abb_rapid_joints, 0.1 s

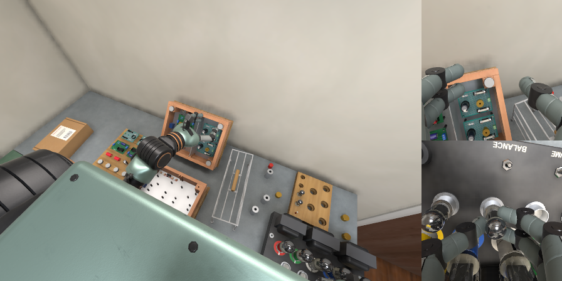R joints -40 42 114 38 -69 -85, 215 -365 911, -1 8 -100, -18 98 8, 9, tips 0 -12 144, 12 14 146, -12 13 146. L joints -26 16 140 14 -44 85, 471 219 1193, 91 -20 -38, -25 -96 -10, 59, tips 0 39 146, 12 -37 147, -12 -37 147. Torso joints 931. Base. Camera 114 31 1681, 51 24 -83, 43 -90 0
T_ROB_R: MoveAbsJ [-40.2,42.0,114.5,38.0,-68.8,-85.0], vmax, fine, tool0;
T_ROB_R: g_MoveTo 8.6;
T_ROB_R: Set_thumb [0.0,-12.2,144.0];
T_ROB_R: Set_index [11.5,13.9,145.6];
T_ROB_R: Set_middle [-11.5,13.2,145.7];
T_ROB_L: MoveAbsJ [-26.0,15.9,139.6,14.3,-44.1,84.8], vmax, fine, tool0;
T_ROB_L: g_MoveTo 59.2;
T_ROB_L: Set_thumb [0.0,38.8,145.5];
T_ROB_L: Set_index [11.5,-37.5,146.9];
T_ROB_L: Set_middle [-11.5,-37.5,146.9];
Set_torso [931.2];
Set_base [0.0,0.0,0.0];

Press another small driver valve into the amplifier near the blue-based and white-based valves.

T_ROB_R: MoveAbsJ [-39.2,39.7,112.4,37.0,-68.7,-87.1], vmax, fine, tool0;
T_ROB_R: g_MoveTo 0.0;
T_ROB_R: Set_thumb [0.0,21.1,122.9];
T_ROB_R: Set_index [11.5,-18.5,127.0];
T_ROB_R: Set_middle [-11.5,-18.4,127.1];
T_ROB_L: MoveAbsJ [-25.8,15.5,139.6,14.4,-44.4,84.4], vmax, fine, tool0;
T_ROB_L: g_MoveTo 59.5;
T_ROB_L: Set_thumb [0.0,38.8,146.2];
T_ROB_L: Set_index [11.5,-37.8,146.9];
T_ROB_L: Set_middle [-11.5,-37.8,146.9];
Set_base [0.1,0.1,0.0];
